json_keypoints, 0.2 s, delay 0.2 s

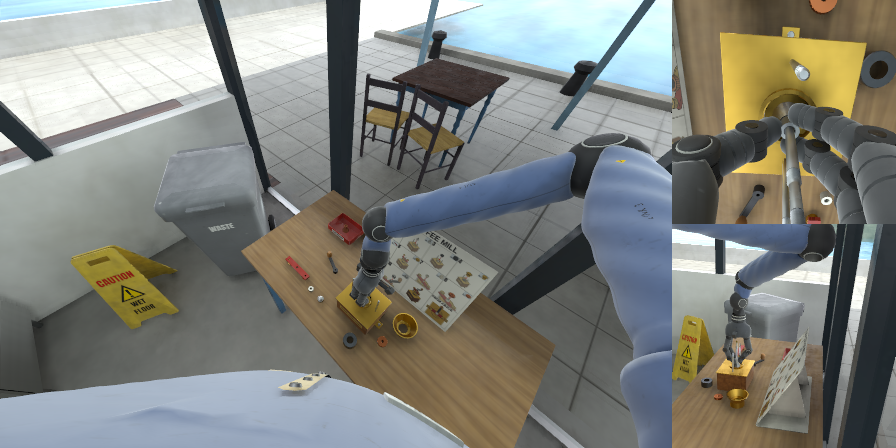R 497 23 127, 0 1 -100, -88 48 1, 0, tips 0 -12 176, 15 13 178, -15 8 177. Camera 131 18 945, 61 19 -77, 29 -96 0
{"arm": {"points": [497.7, 21.6, 247.4, 506.0, 18.0, 127.3, 488.3, 27.8, 127.5], "thumb": [0.0, -12.5, 176.4], "index": [15.2, 12.8, 177.7], "middle": [-15.2, 7.8, 177.4]}}

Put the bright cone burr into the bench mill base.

{"arm": {"points": [497.4, 21.2, 248.4, 506.9, 17.1, 128.3, 487.1, 28.1, 128.5], "thumb": [0.0, -14.6, 176.4], "index": [15.2, 13.9, 177.7], "middle": [-15.2, 9.8, 177.4]}}
